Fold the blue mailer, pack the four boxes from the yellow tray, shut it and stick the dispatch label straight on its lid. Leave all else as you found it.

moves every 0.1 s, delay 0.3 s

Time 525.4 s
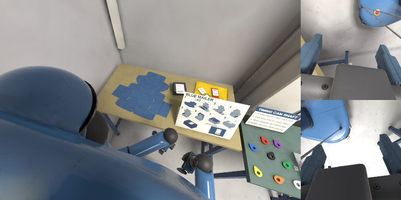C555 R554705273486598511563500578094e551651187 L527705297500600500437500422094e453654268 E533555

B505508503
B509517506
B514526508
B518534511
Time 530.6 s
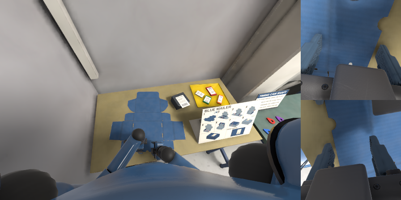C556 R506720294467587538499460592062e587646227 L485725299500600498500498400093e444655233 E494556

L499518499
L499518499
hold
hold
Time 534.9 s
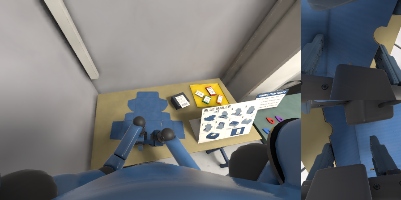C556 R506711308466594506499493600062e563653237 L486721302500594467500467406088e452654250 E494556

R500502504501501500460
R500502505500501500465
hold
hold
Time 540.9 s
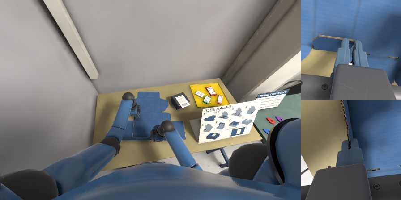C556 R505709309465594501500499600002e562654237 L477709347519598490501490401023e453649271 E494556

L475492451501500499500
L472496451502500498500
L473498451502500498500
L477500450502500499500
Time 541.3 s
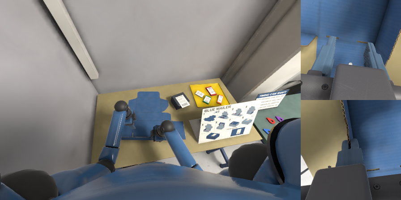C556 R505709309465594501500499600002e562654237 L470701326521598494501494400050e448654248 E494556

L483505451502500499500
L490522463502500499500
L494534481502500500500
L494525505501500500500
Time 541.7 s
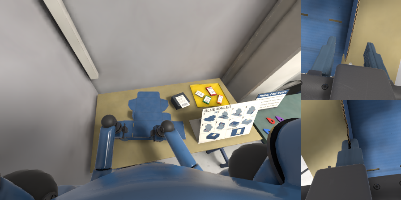C556 R505709309465594501500499600002e562654237 L459700304523597498501498400050e448653223 E494556

L494508525
L501500533
L510500531
L519500525
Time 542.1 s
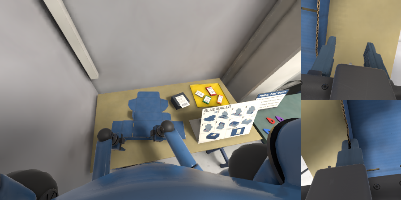C556 R505709310465594501500499600002e562654238 L456710299524597501501500400050e449653222 E494556

L526499518
L530499507
L530500498
L527500494
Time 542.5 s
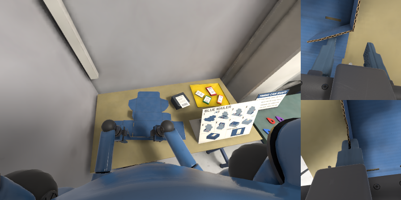C556 R505709309466594501501499600002e562654237 L462711310524597500501500400050e448655232 E494556

L522500494
L512500496
hold
hold
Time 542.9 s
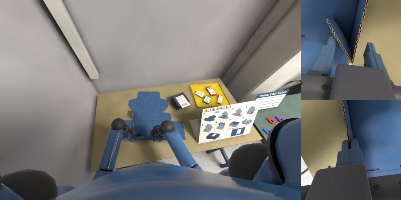C556 R505709309466594501501499600002e562654237 L474710310523597500501500400050e446654231 E494556

L500500500500500499460
L500500500500500500460
L500500500500501500460
hold
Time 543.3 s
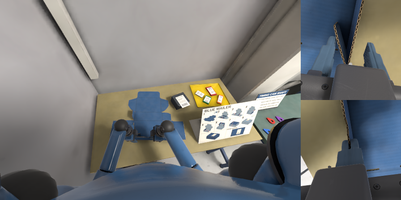C556 R505709309466594501501499600002e562654237 L476710309524597500501500400050e446654231 E494556

hold
L499500500500500500465
hold
hold
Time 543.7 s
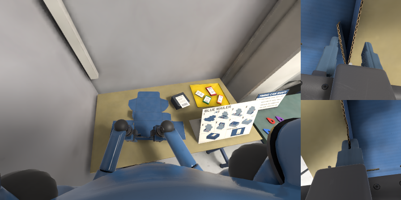C556 R505709309466594501501499600002e562654237 L476710309524597500501500400035e446654231 E494556

hold
L499500499499500500500
hold
hold
L499500499499500500513
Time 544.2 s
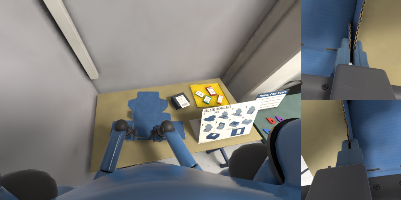C556 R505709309466594501500499600002e562654237 L476710310524597501501501400009e446654231 E494556

hold
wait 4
L504500501
L516500500
L529500499
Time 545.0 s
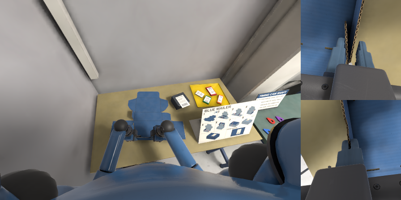C556 R505709309466594501500499600002e562654237 L476710309524597500501500400022e446654231 E494556

L535500499
L532500499
L519500499
hold
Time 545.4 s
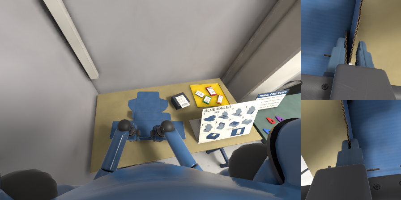C556 R505709309466594501500499600002e562654237 L485710309524597500501500400022e446655234 E494556

hold
L499500501500500500478
hold
hold
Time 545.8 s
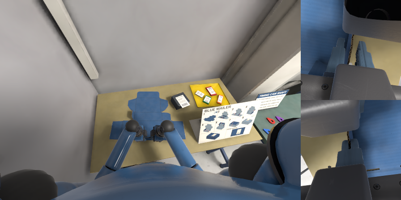C556 R505709309466594501500499600002e562654237 L492710309524597500501500400022e446655235 E494556

hold
hold
hold
hold
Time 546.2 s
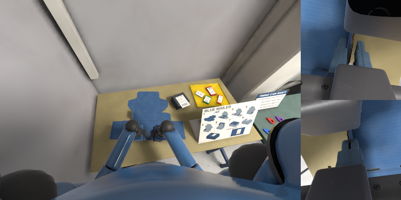C556 R505709309466594501500499600002e562654238 L492710309524597500501500400004e446655235 E494556

hold
R500503500499500500540
R500503500499500500540
R500503500499500500540
R500503499500500500540
R500501500500500500538
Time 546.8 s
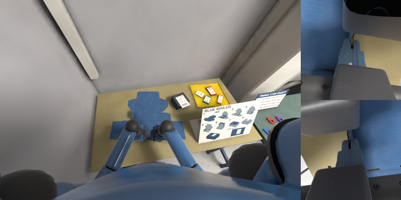C556 R505709309466594500500499600002e561654238 L492710309524597500501500400002e446655235 E494556

hold
hold
hold
R501496500
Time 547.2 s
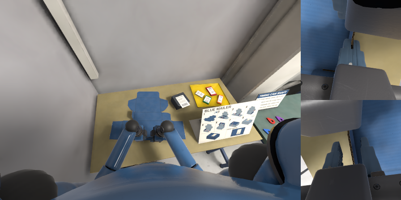C556 R505710309466594500500500600048e562654237 L492710309524597500501500400002e446655235 E494556

R505482498500499499500
R512473494500499497500
R524480489500500497500
R535493484500500497500
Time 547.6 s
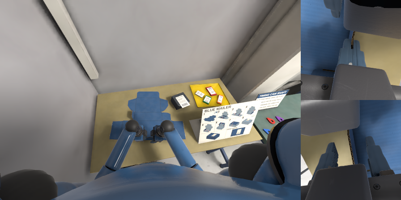C556 R506709309466594500500500600050e562654237 L492710309524597501501500400002e446655235 E494556

R539499482500500497500
R539500482500500497500
R539501482500500497500
R536506484500500497500
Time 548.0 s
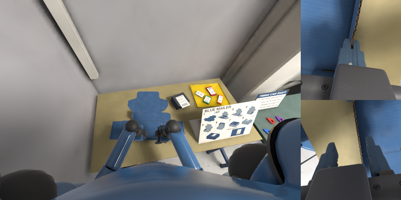C556 R518702303470595500499500600050e563651227 L492710309524597501501500400002e446655235 E494556

R525520489500500497500
R515529497500500497500
R510520513
R507506527
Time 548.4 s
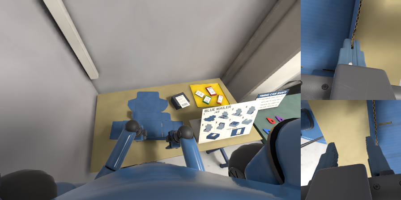C556 R533703296473596500499500600050e559648217 L492710309524597501501501400002e446655235 E494556

R499500532
R489500530
R479500525500500499500
R473499517
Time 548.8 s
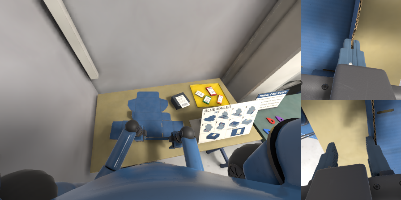C556 R537710303475597500499500600049e557651225 L492710309524597501501501400002e446655235 E494556

R470499507
R470500498
R473500493
R478499492
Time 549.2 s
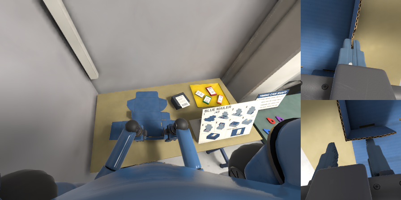C556 R529711312476597499499500600050e558653233 L491710309524597501502501400002e446655235 E494556

R488499495 L501500499
R496500498
hold
R500500500500500501460
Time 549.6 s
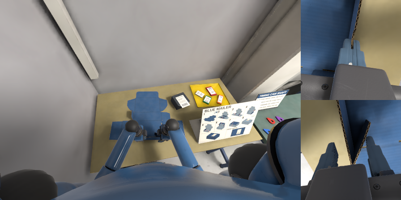C556 R517710310477597500499500600050e561653236 L492710309524597501501501400002e446655235 E494556

R501500500500500500460
R501500499500500500460
R500500499500500500460
R500500500500500500467
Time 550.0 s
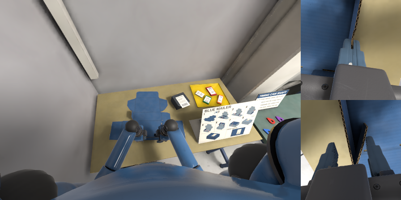C556 R517710310476597500499500600050e561653235 L492710309524597501501501400002e446655235 E494556

hold
hold
hold
hold
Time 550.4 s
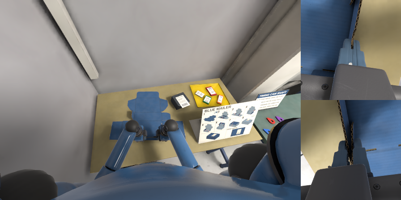C556 R517710310476597500499499600010e561653235 L492710308524597500501500400002e446655235 E494556

R500500499499499500500
hold
hold
R500500499499499500515
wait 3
R500496500
R500481500
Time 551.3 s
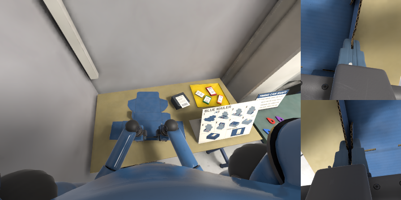C556 R517710310476597500499500600020e561653236 L492710309524597500501500400002e446655235 E494556

R502470503500503501476
R509477515498516503500
R518492528496529506500
R527503539496534506500
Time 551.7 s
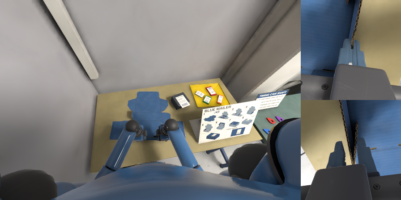C556 R517705310476597500499500600024e561653236 L492710309524597500501500400002e446655235 E494556

R532510546497535505500 L500499500499500499500
R534511548498535505500 L498496500499500497500
R535511547498535506500 L497492500500500495500
R535511546497535506500 L497490500500500495500
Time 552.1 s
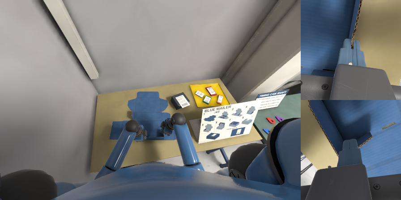C556 R526703323469595506540507591000e556654242 L492710309524597501501501400002e446655235 E494556

R536512545497535506500 L497489499500500494500
R533516545497535506500 L496489500499500494500
R527522541498534506500 L497491500499500495500
R514526529499528505500 L499495500
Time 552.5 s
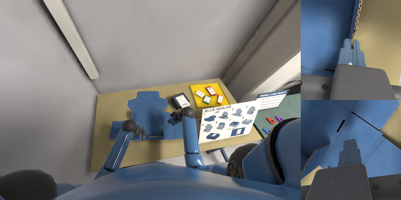C556 R542708343467593519580516558000e555655254 L490707309530595501501501400002e446655233 E494556

R501526516500520504500
R496516507501511502500 L500500499500500499500
hold
R499500499500500500500
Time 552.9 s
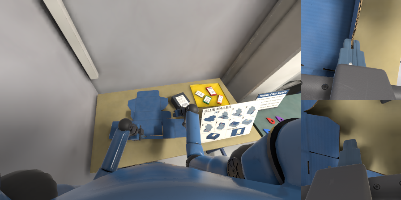C556 R551718358470590530595526516000e556654262 L489704308535594500501500400002e446655232 E494556

L500500500
hold
R498501500
R489501500
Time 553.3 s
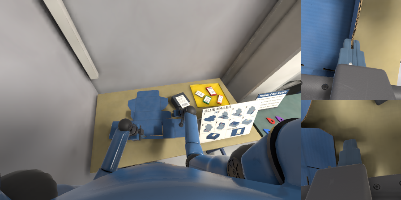C556 R550720360471590532596527511000e557654262 L489704309535594501501501400002e446655232 E494556

R481499499
R481487500
R484476500 L501500500
R480476499 L504503501500501500500
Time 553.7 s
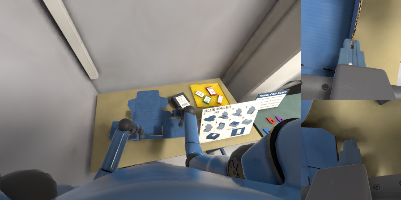C556 R547721359471590532596527511000e556654262 L489704309535594501501501400002e445655232 E494556

R475483498 L506507501500501502500
R470491499 L506509501500501503500
R469498499499500500500 L505509500500501503500
R472505498496500501500 L504510500500501503500
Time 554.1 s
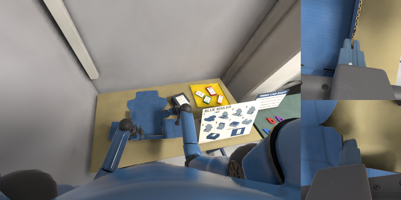C556 R539712360471590533596527510000e555654260 L489705309531595500502500400002e446655233 E494556

R476511498492500501500 L503509500500501503500
R476515499489500498500 L502505500
R476517499488501495500
R480519500489501493500
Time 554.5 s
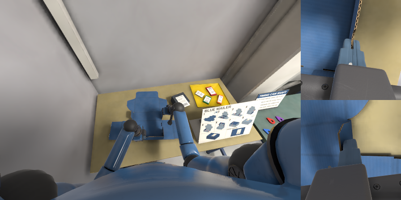C556 R526712359471591529596528509000e553654264 L491710309524597501502500400002e446655235 E494556

R485519500490501493500
R491515500493501495500
R496510500497500497500 L501500500
R499505499499500499500
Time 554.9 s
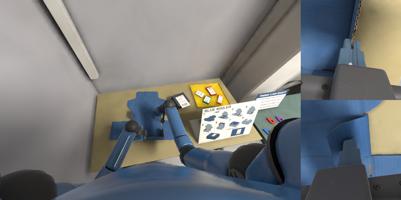C556 R517720358479597513598521504000e548651275 L491710309524597501502501400002e446655235 E494556

hold
hold
R500500499499500500540
R500485498493499499500
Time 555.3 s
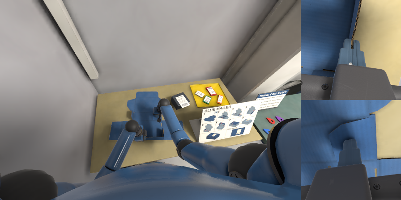C556 R515723359483598509599517502000e547650278 L491710309524597501502501400002e446655235 E494556

R501469497487499497500
R505461501484499496500
R509463506483499496500
R515469514483498496500 L500500499
